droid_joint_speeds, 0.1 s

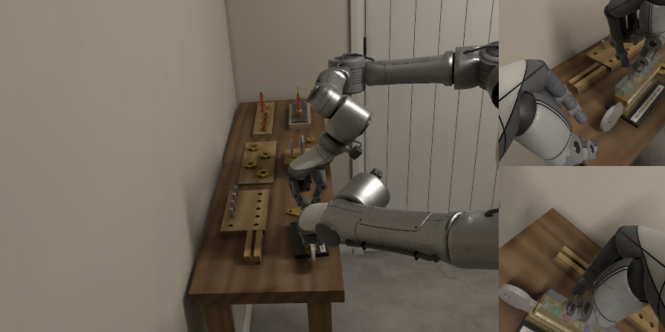R joints 82 32 -63 100 -128 90 -104, 596 51 138, 0 0 -100, 100 9 0, 1, tips 16 37 134, 18 59 136, 7 48 69, -11 46 60. L joints 74 81 -83 110 -75 30 -159, 558 189 137, -16 -38 -91, -92 39 0, 12, tips 15 -31 134, 16 -71 136, 7 -47 80, -11 -44 71. Torso joints 705. Base. Camera 579 1118 810, 12 -88 -46, -99 -8 -10

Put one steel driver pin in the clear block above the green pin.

[0.01, -0.05, -0.05, -0.08, -0.01, 0.02, -0.05, 1.00, 0.000, 0.000, 0.000, 0.000, 0.000, 0.000, 0.000, 0.000, 0.000, 0.000, 0.000, 0.000, 0.00, 0.00, 0.00, -0.01, 0.00, 0.00, 0.00, 0.89, 0.000, 0.000, 0.000, 0.000, 0.000, 0.000, 0.000, 0.000, 0.000, 0.000, 0.000, 0.000, 0.000, 0.000, 0.000, 0.00]
